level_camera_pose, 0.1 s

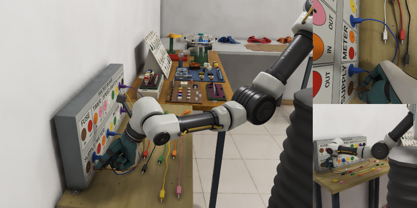R -161 475 596, -76 50 -40, 18 76 62, 2, tips 15 33 125, 16 56 126, 7 44 66, -10 42 60, -21 41 54. Base. Camera 532, 0 42 91, 100 0 0
R460619399424550460518576562002t500500500i500500500m500500500r500500500l500500500 B500500500

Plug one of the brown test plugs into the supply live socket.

R458619399424551460518576562000t501508498i501492497
